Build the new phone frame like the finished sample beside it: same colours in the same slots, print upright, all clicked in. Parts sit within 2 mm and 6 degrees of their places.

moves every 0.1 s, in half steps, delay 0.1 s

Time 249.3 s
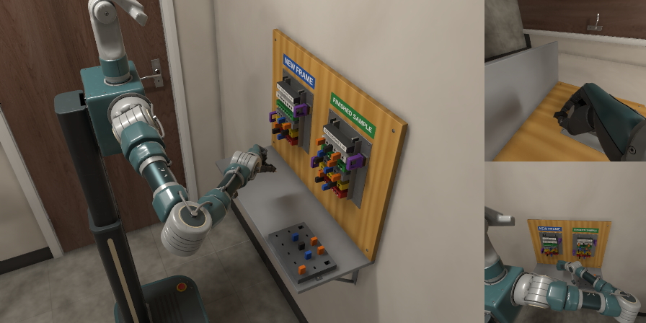C538 R516728534575553538450509586000t514536624i516556625m507545563r490542556l478542551e464689421

R473466601519500469500
R476464596519502469500
R478464590521502466500
R485466582521502466500t503518494r500501500
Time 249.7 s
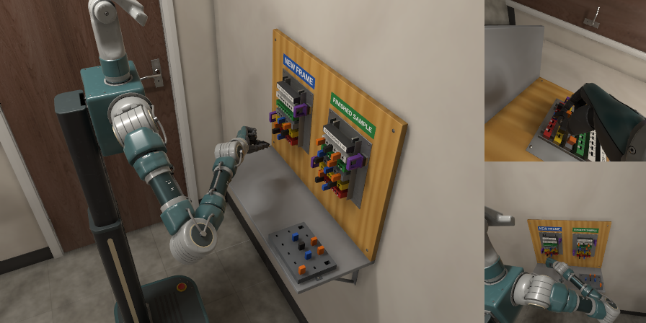C538 R512721552584532544452507587000t514536624i516556625m507545563r490542556l478542551e463710431

R489470573521502466500
R494474563521504468500
R499478556521504468500
R505482548521506468500
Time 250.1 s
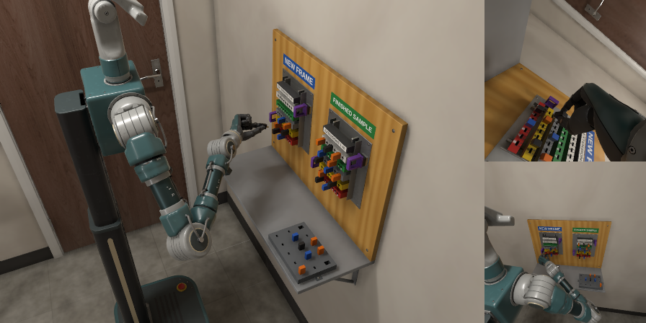C538 R511714567590505544456505589000t515536624i516556625m507545563r490543556l478542551e457729448

R511488538519506469500
R515492527516506473500
R514496517513504478500
R513496511509502486500
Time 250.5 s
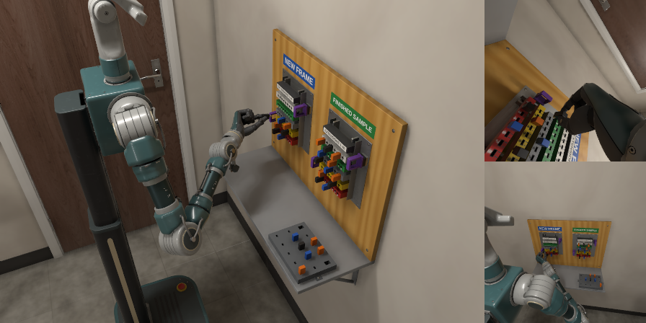C538 R514710574590481539460501592000t515536624i516556625m507545563r490543556l478542551e449739460

R512498507506502492500
R510498506
R507500504
hold
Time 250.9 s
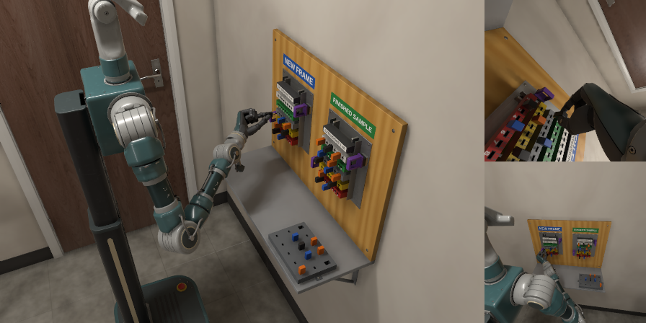C538 R517710575589474537461500592000t515536624i516556625m507545563r490543556l478542551e447741464

hold
hold
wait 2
R500500502504496493500
R505500503507492488500
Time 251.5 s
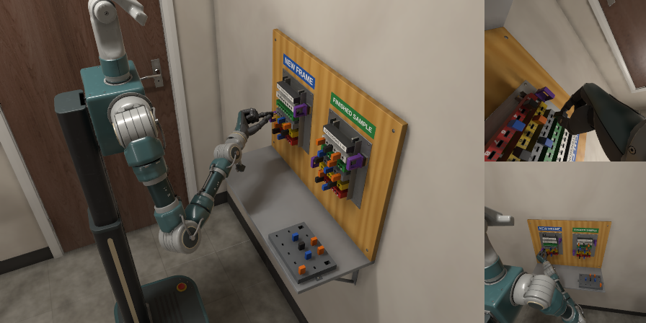C538 R517710575589475538461500592000t515536624i516556625m507545563r490543556l478542551e448741464

R507502504506492490500
R507500504503494495500
R503500505
R503498505
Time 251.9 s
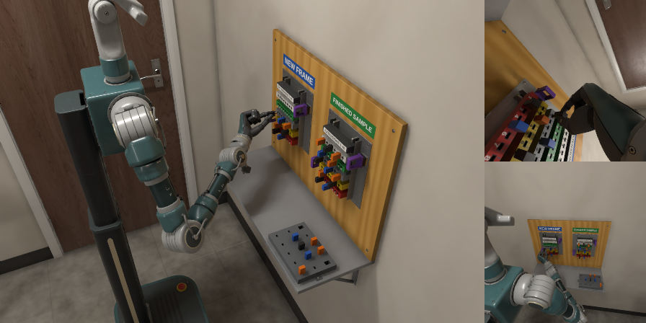C538 R519710576585467541456498590000t515536624i516556625m507545563r490543556l478542551e451739463

R503500505
R505500505
hold
hold
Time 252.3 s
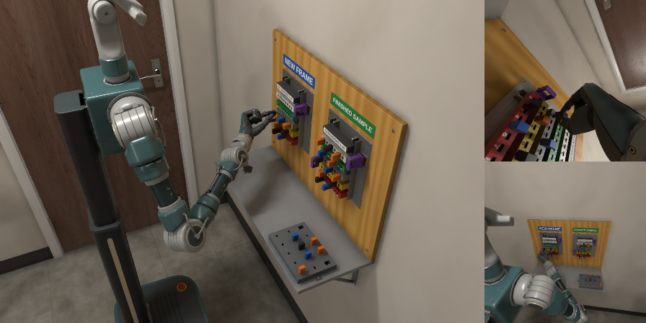C538 R520710577585467541456498590000t514536624i516556625m507545563r490543556l478542551e452739464

R496500501
R489500498t505518494i503484494
R487500497
R489498496
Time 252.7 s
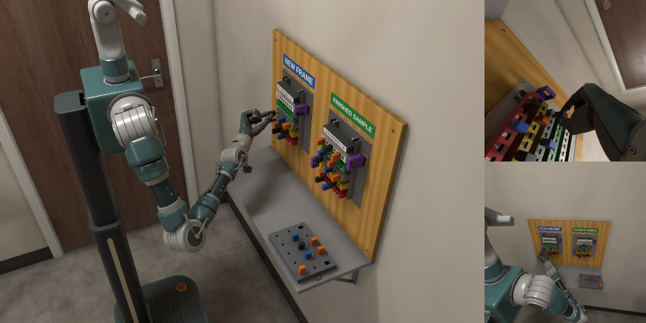C538 R519710576585467541456498590000t515536624i516556625m507545563r490543556l478542551e451739463

R491498498
hold
hold
hold
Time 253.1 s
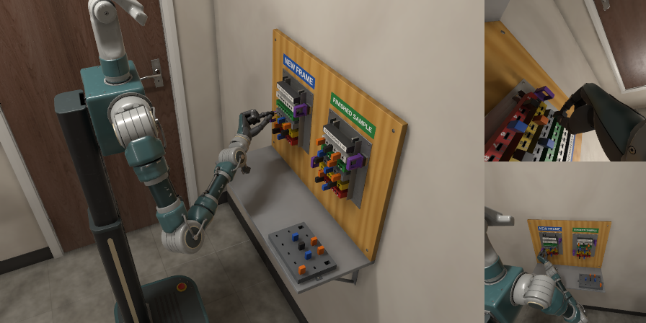C538 R518710576585467541456498590000t516537624i517557626m507545563r490543556l478542551e450739463

R500498502501500498500
R503498503
R505500503500498498500
R503500505t502517493i502482493
R505500505500500498500
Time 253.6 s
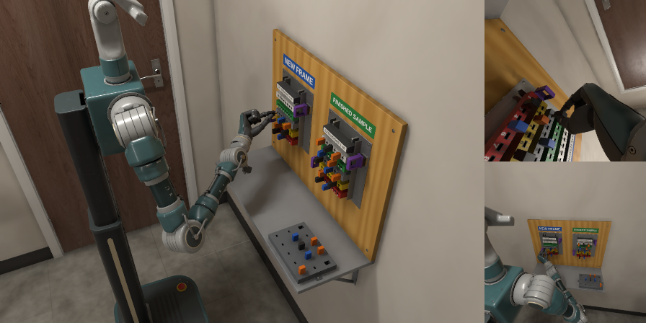C538 R519710576585466541456499590000t516537624i517557626m507545563r490543556l478542551e451739463

R505500505
hold
R499498502
hold
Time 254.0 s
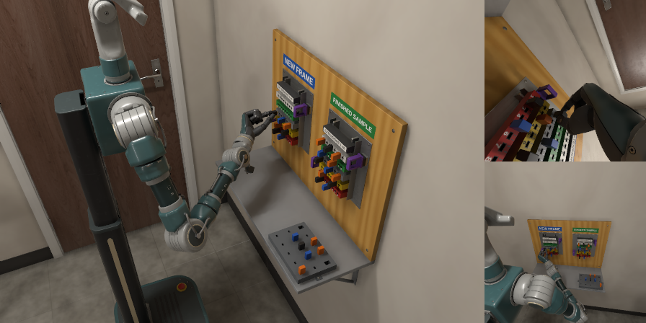C538 R521710577584466541456499590000t516537624i516557626m507545563r490543556l478542551e452739463

hold
R500500502495500497500
R505498503491500496500
R510498506491500498500
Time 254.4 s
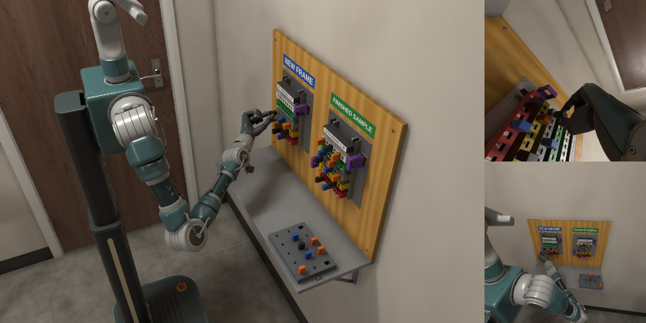C538 R521710577584466542456500590000t516537624i516557626m507545563r490543556l478542551e453739463

R510498506
R508496506
R510496508
R512498507
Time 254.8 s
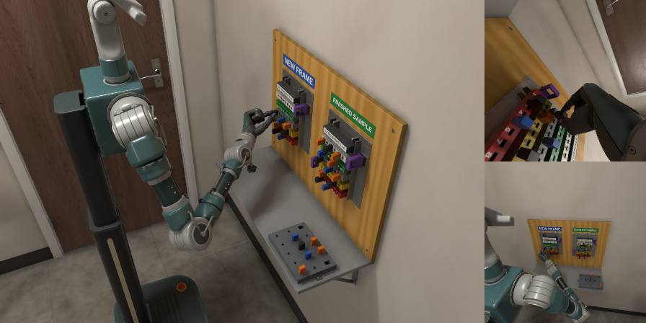C538 R522710577584467543456504589000t515537624i516557626m507545563r490543556l478542551e457737463

R510498506
R503498503
R496498501
R494498499
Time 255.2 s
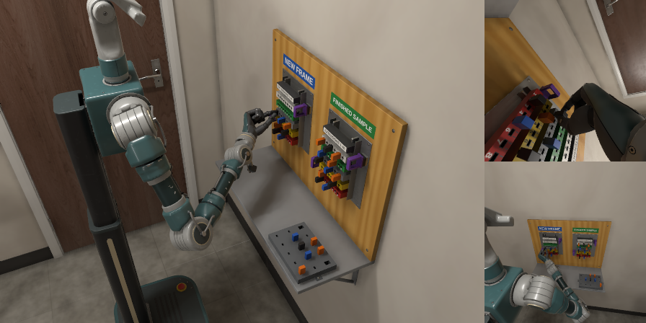C538 R522710577584467543456504589000t516537624i516557626m507545563r490543556l478542551e457737463

R491500498t501517494
hold
hold
R494498501t501513496i502487495
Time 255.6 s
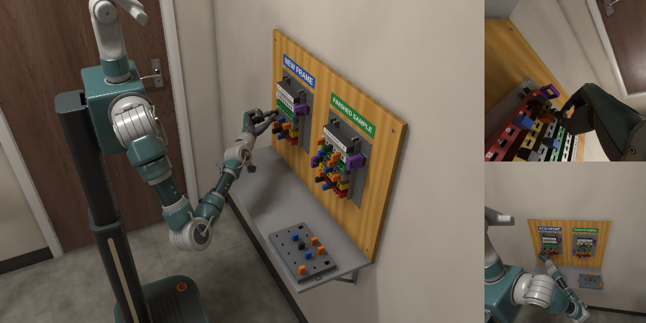C538 R522710577584467543456504590001t516535624i516558626m507545563r490543556l478542551e456737462

R496498501t500505499i501496499
Rt500499500i500501500
Ri500501500
R485498495t500498500i500502500
R471500489t500498500i500502500
R469502481494502508500t500495500i499506500m500500502r500499501l500499501
R477504475488502517500m500498504r500500503
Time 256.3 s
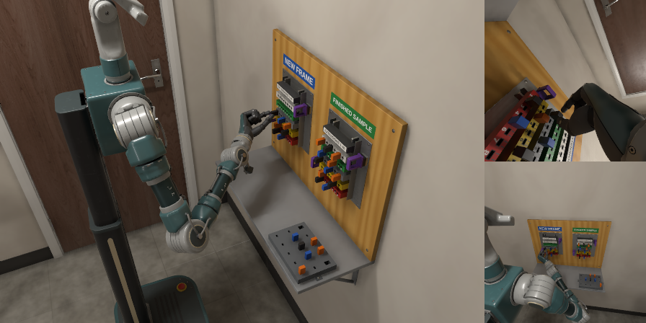C538 R518710575584467543456504590004t515533624i516560626m507545563r490543556l478542551e454737461

R488508468484504527500m500499507r500499504l500499504
R495514460481504531500i500501500m500500504r500497504l501499503e514468454
R500520455479504534500m500500503r500498506l501499506e518462448
R504524450479506534500i500499499m499500502r500500504e524452445
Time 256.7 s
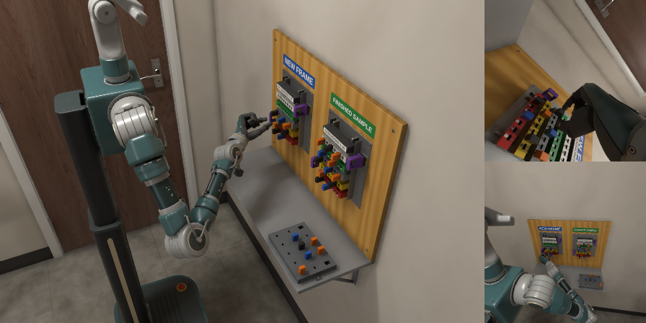C538 R517713568589490544457507590010t515529624i515565626m507544569r490540561l478540554e455733452

R513528443481506531500r500501503l500499504e529442440
R518530438481506533500m500500502r500500502l500500502e528432438
R523534431481506533500m500500502e528422436
R526534428481506533500m500500502e528410436
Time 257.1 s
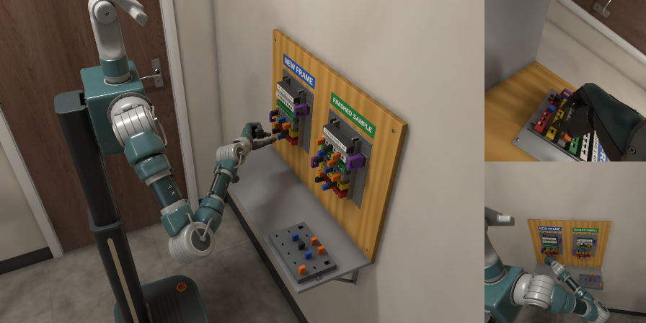C538 R520721555590518539459509591009t515529624i515564625m506543571r490541565l478539559e460721440

R531536423481506533500m500500502r500500501e526400438
R534536418482506535500m500500502e521394443
R532536412484506535500e512394448
R533534408484506535500m500501501e509400459
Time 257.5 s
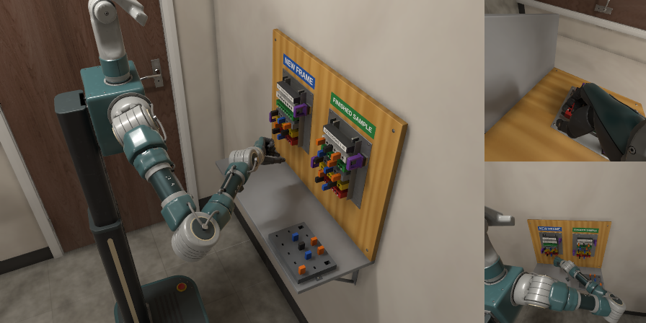C538 R527730537583545531460511591009t515529624i515564625m506543573r490540566l478539559e466701427

R537532405484506535500e503416468
R537528405486506536500e497438478
R534526403488506536500
R532526402488504538500
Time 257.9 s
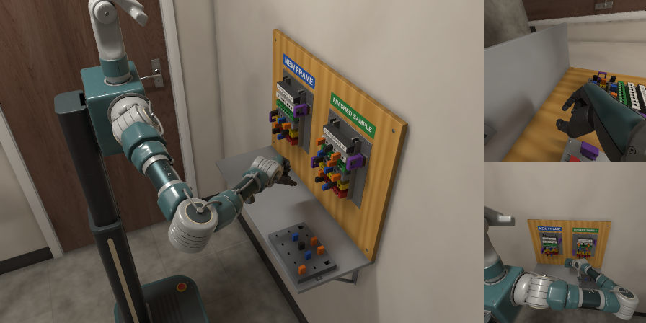C538 R535737516570568522461511591009t515529624i515564625m507544574r490541566l478539559e466684420

R532524402488504538500
R533524404490504537500
R533526406492504537500
R530530411492504537500
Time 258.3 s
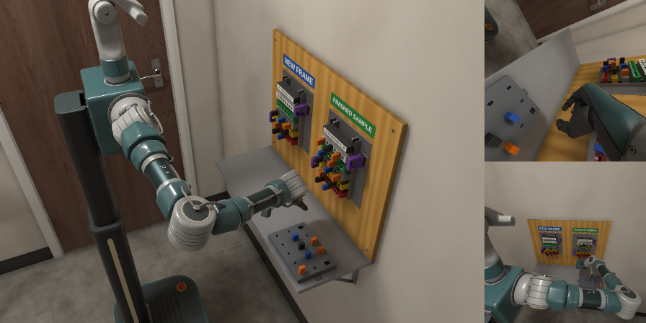C538 R542743494550586514461507592009t515529624i515564625m507544574r490541566l478539559e466681419

R527532426493502532500
R523532443496500526500
R515528461498500519500
R509522475497500513500
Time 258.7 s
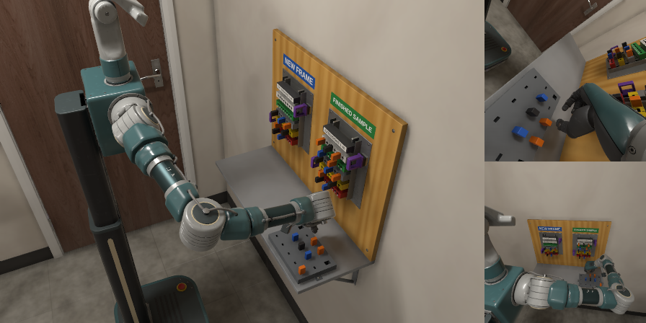C538 R548751478528595512461500592009t515529624i515564625m507544574r490541566l478539559e472688425

R505514486498500509500
R502506493
hold
R498500500
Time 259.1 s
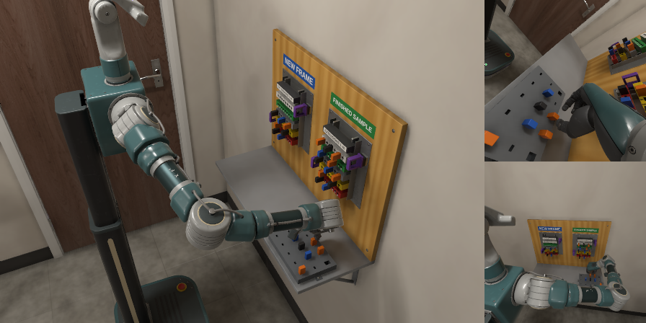C538 R549754476524596511461499592009t515529624i515564625m507544574r490541566l478539559e474690428

hold
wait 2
R496506501498500500500
R496514501
R498522500
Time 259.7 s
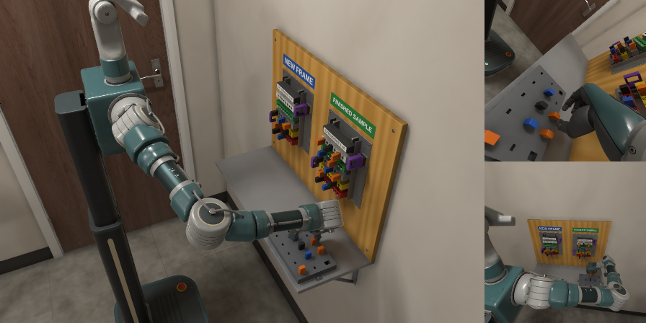C538 R549755476524596511461500592009t515529624i515564625m507544574r490541566l478539559e474690428

R498524500500502500500
R496522501
R497516503
hold
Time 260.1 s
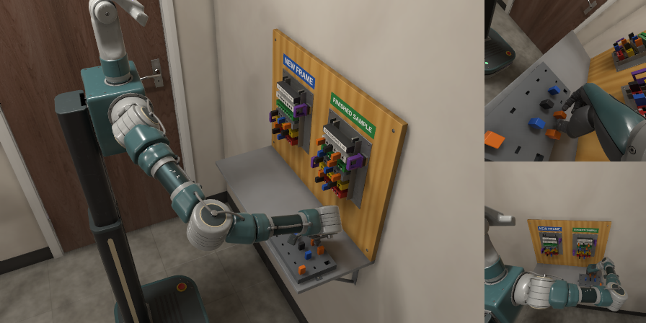C538 R549760476524596510462500592009t515529624i515564625m507544574r490541566l478539559e474693429

hold
Rt500503500i500498500
Rt499505500i500496500
hold
Rt500505500i501496500
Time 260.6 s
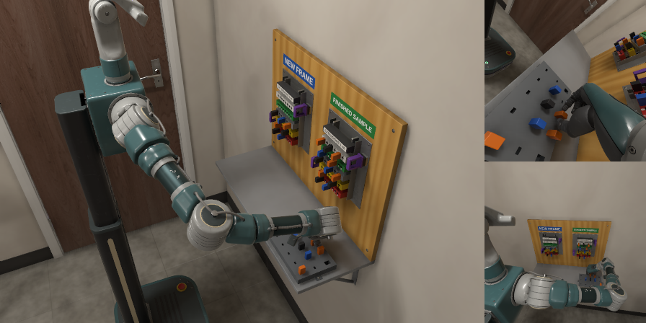C538 R549761476524596510462500592005t515533624i515562625m507544574r490541566l478539559e474693429

Rt500504500i500496500
Rt500505500i500496500
Rt500501500i500499500
Rt501507497i501494497m500500499r500500499
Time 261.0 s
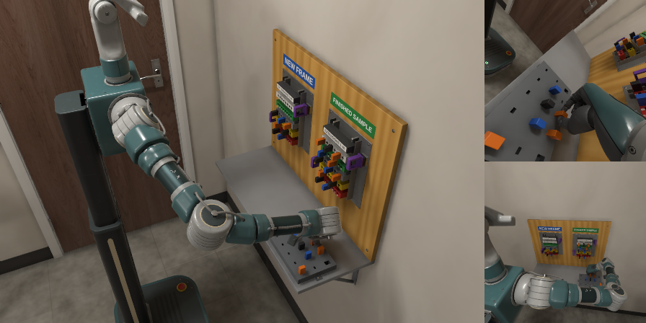C538 R549760476524596510462500592001t515536625i516559626m507544574r490541566l478539559e474693429

R496500501t501513495i502487495m500500497r500500497l501500497
Rt502517494i503484494
Rt502516494m500500497r500500497
Rm500500497r500500497l501500498
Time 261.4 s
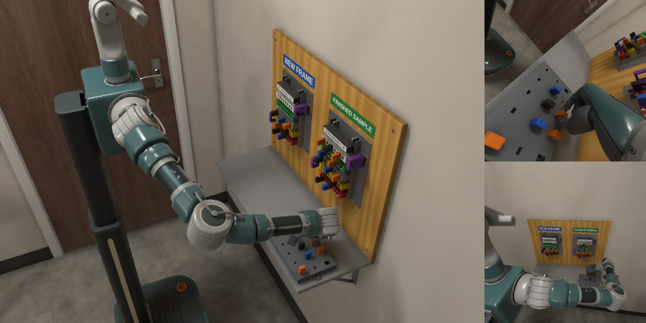C538 R549761476524596510462500592000t515537624i516558625m507544572r490540564l479539557e474693429

Rm500500497l500500498
Rm500500497r500500497l500500498
Rm500500497r500500497l500500498
R498496500
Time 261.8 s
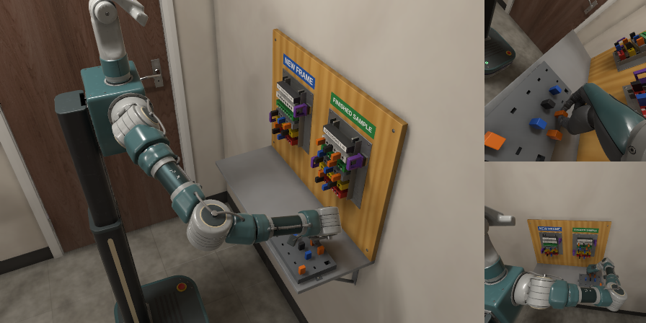C538 R549761476524596510462500592000t515538624i516558625m507544568r490540560l479540554e474693429

R498486500m500500497r500501497l500501498
R496476501500500498500
R494472501496498493500m500500497l500501498
R491472504491498488500
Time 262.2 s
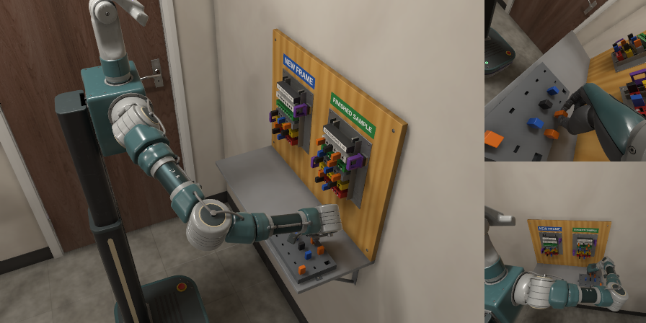C538 R549758475525596510461501592000t515538624i517558625m507544565r490541557l478540552e474692428

R487470507487498479500m500501498r500501499l500501499
R484470510485498471500
R481466515488498466500
R480466521489498464500r499501499
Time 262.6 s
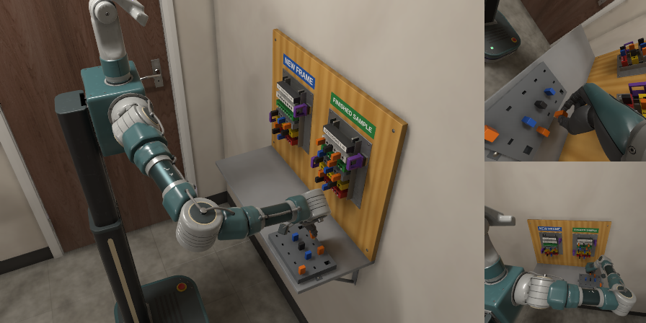C538 R547750477544590500462518591000t515538624i517558625m507545562r490542556l478542551e467683421

R479464525491498463500
R479464532495498462500
R478462536499498461500
R477462541501498463500
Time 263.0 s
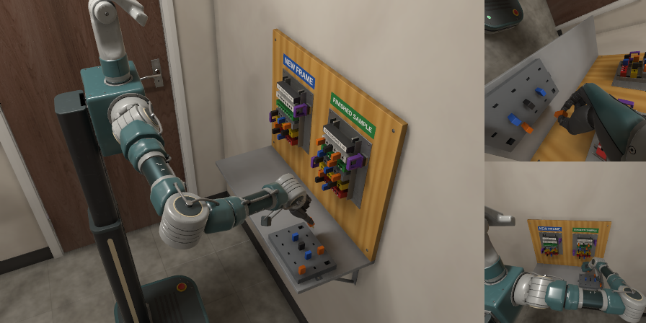C538 R544742483567574497468532589000t515538624i517558625m507545562r490543556l478542551e461673416

R474460547505498462500
R473460552508498463500
R475462549509496467500
R478466546510496473500
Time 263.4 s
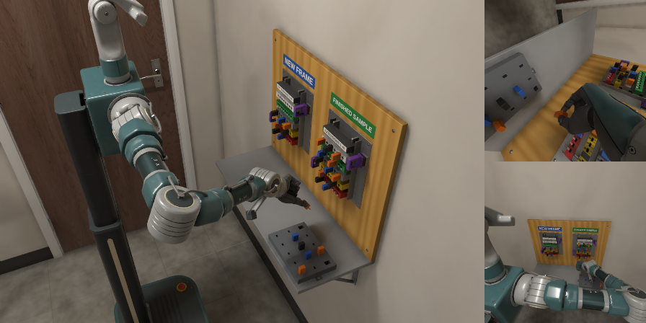C538 R540734492583556501475536590000t515538624i517558625m507545562r490543556l478542551e458667414

R478468546512496474500
R477468549512496474500
R477468549513494476500
R478466553515494476500
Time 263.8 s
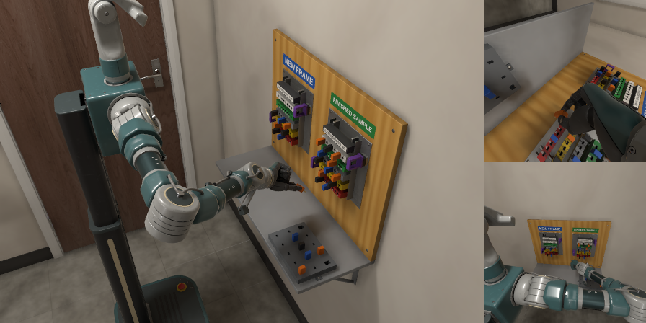C538 R536727502592539507479532592000t515538624i517558625m507545562r490543556l478542551e458666413

R476462561518494473500
R474456570522492470500t503515495r500501500
R471452577524490472500
R470452581524488472500e515552513
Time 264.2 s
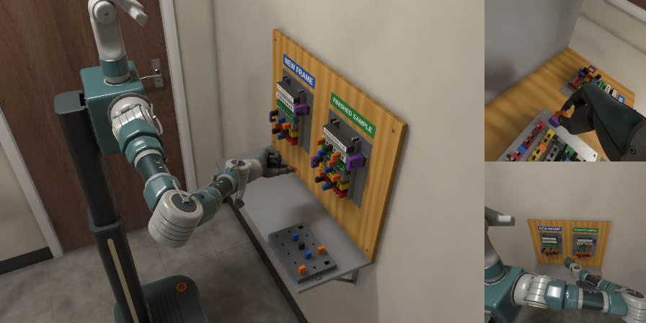C538 R531718515597520517479523595000t515538624i517558625m507545562r490543556l478542551e459671414

R469452586524486472500
R471454587524486472500
R473458587525484474500
R475460586525482476500
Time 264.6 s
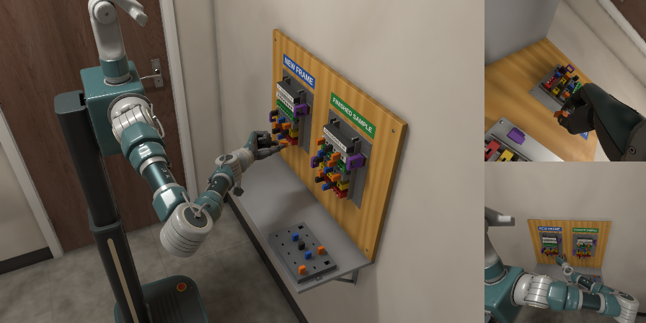C538 R525708533596497527473510596000t515538624i517558625m507545562r490543556l478542551e463685419

R478466588523482476500
R485472584522484478500
R493482576513490485500
R501492564506494492500e527540551
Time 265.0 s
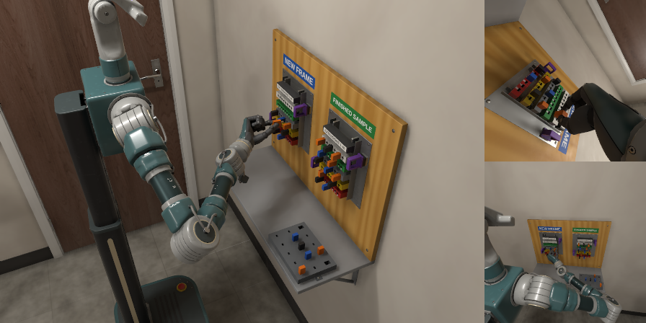C538 R522701552590476537462500593000t515538624i517558625m507545562r490543556l478542551e466710433

R505498548e525520537
R507504531e516514525
R504504516e507508513
R502502508e501504506
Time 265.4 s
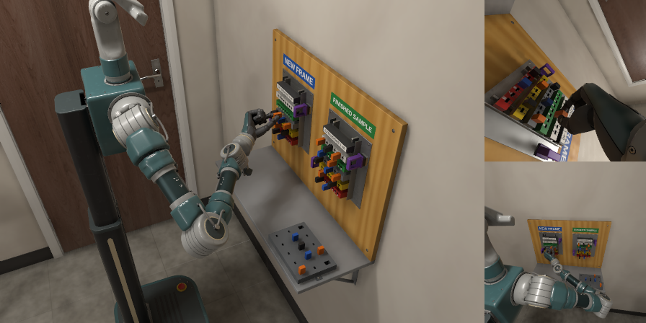C538 R524701559589474537461499592000t515538624i517558625m507545562r490543556l478542551e470713439

Re499502502
hold
hold
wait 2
R500498502500496500500
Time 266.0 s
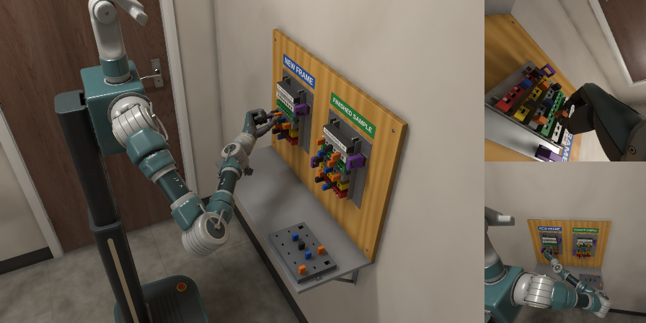C538 R524701560589474538461499592000t515538624i517558625m507545562r490543556l478542551e470714440

R504498501500492500500
R507498502
R507498504500496500500
R505498505
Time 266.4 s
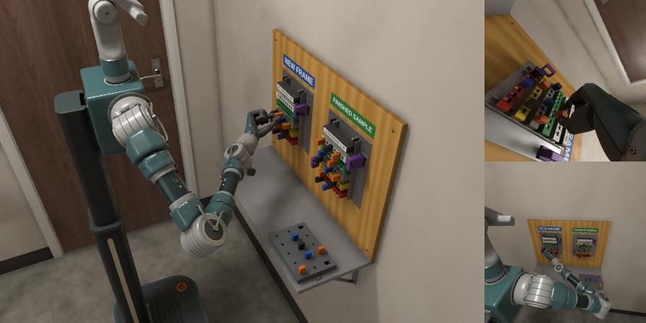C538 R525701560588474541458499591000t515538624i517558625m507545562r490543556l478542551e469714440

R503498505
R503498505
R503498505
R501498504
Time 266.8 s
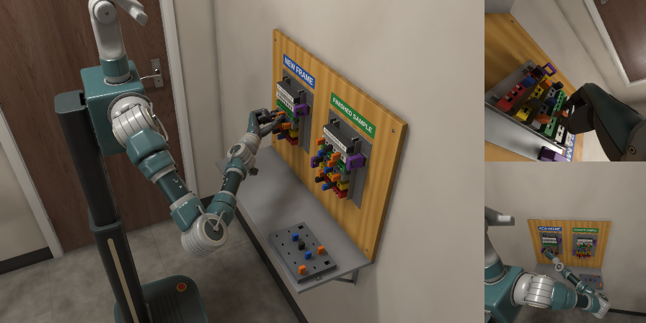C538 R527701561587474542457499590000t515538624i517558625m507545562r490543556l478542551e469715441

R499498504
hold
hold
R500498502
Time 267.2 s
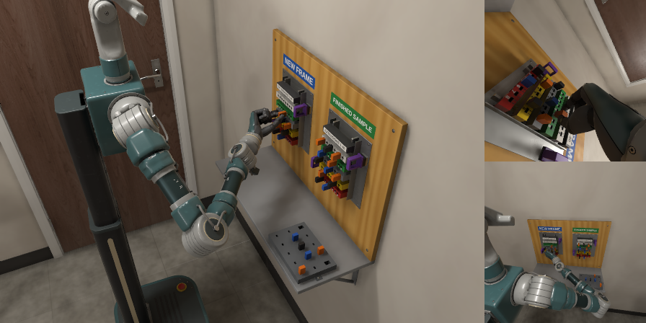C538 R528701561587474542457499590000t515538624i517558625m507545562r490543556l478542551e470716442

R503498505
R508498506
R508498506
R510496506
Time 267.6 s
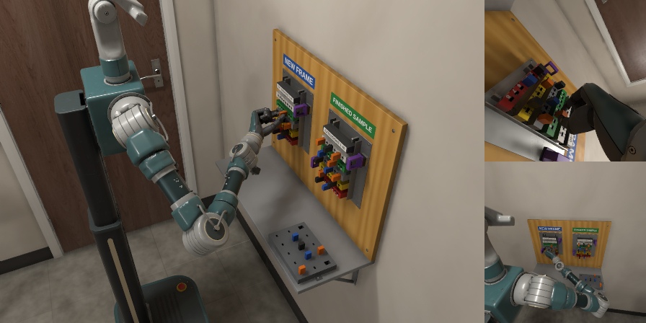C538 R529701562587474542457499590000t515538624i517558625m507545562r490543556l478542551e470716442

R514496509
hold
R510498506
R505498505
